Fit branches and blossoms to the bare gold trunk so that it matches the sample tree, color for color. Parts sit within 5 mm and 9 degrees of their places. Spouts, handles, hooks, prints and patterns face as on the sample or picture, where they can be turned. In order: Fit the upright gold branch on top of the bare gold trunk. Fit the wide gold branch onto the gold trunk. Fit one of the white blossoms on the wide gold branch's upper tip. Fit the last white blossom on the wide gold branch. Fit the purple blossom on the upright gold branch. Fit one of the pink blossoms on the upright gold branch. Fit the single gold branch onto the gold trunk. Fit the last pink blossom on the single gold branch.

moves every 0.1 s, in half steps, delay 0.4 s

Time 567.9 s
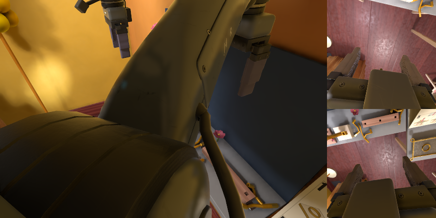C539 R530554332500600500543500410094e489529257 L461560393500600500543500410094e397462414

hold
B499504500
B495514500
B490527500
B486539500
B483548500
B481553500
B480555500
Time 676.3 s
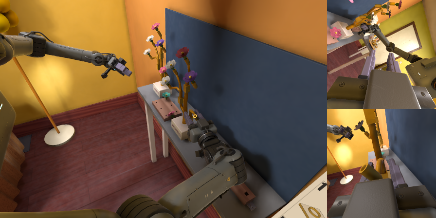C539 R523624384471500596596500529036e487597272 L453606444561491421448420469030e351570444

R520466427490490527500e526470455 L539528482533486500500
R524462435486492532500e526466452 L536528485533488500500
R529462434486496532500e523466452 L532530484534492501500
R536460432486498532500e522462451 L530528483536496502500
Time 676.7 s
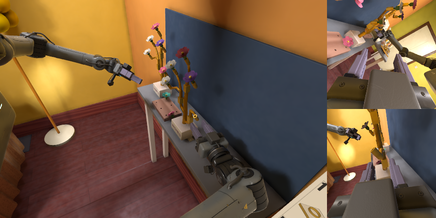C539 R527622367469501595595502531036e489597262 L463613438571500429450429450066e351569444

R542456427487500530500e524454448 L529528484535496504500
R546454422491500526500e523448450 L528528486535498504500
R546454419493500520500e523442452 L528526486535502504500
R546456419494500515500e520440457 L531526486535504504500
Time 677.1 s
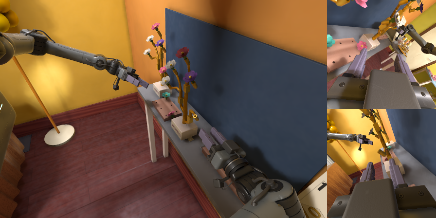C539 R533614351464502593590526534036e494591251 L471619434577516438455445430066e353567445

R544456421496500512500e519438464 L531528486535504504500
R540460423497500508500 L528528486535506504500
R534464428499500504500 L529530484535508504500
R526472445 L538534483535508504500
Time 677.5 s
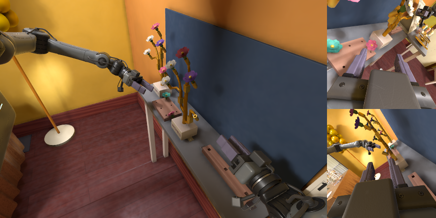C539 R542604334464502593583546531036e499580239 L477625431577534445456465417066e356566446

R518482463 L543538480532508504500
R508492483 L548542476523506502500
R502498497 L550544473513502502500
L545536476506500502500
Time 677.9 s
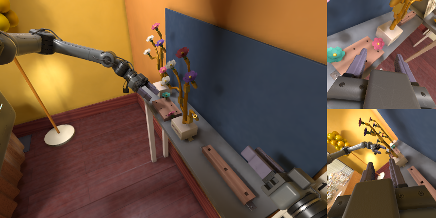C539 R551595316464501593580553530036e502566233 L484632427573549453452488413066e363567447

L532526484
L514514491
hold
L499500502
